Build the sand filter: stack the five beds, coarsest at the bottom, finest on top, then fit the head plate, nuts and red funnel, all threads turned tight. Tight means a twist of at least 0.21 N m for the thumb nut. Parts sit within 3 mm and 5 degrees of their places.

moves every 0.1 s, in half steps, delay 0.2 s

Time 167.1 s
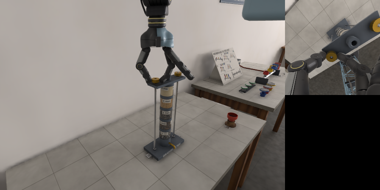C525 R514550396500600500600500491027t500471676i530625657m500522678r470622660e504377345

R500498498500596500500t500514496i500492506r500493505
R500498498500594500500i500492506m500479492r500495504
R500498500500594500500i500492506r500496503
R500498500500594500500i500492505r500494504
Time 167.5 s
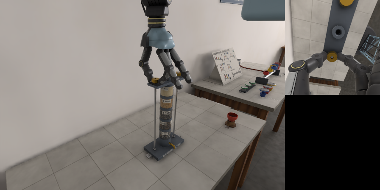C525 R514550396500600500570500429024t500474675i530617663m500521677r470613666e495382338

R500498500500592500500i500492505r500497502
R500498500500592500500
R500498500500590500500i500493504r500499501e463534467
R500498500500590500500
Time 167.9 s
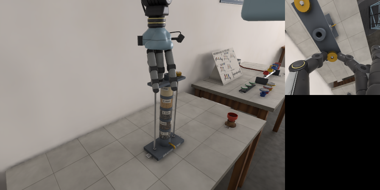C525 R514550396500600500519500402024t500475675i530609670m500521677r470608670e488386333

R498498498500590498500
R500498500500590500500i500496502r500501500
R500498500500588500500
R500498500500588500500
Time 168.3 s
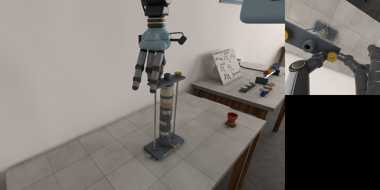C525 R514550396500600500449500414023t500475676i530601674m500521677r470607671e482393327

R500498500500588500500e479524482
R500498500500588500500i500498501
R500498500500588500500
R500498500500588500500
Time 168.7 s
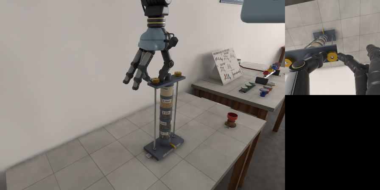C525 R514550396500600500412500453023t500475676i530599675m500521678r470607671e478397324

R500498500500586500500
R500498500500586500500
R502498500500588500500
R502498500500588500500
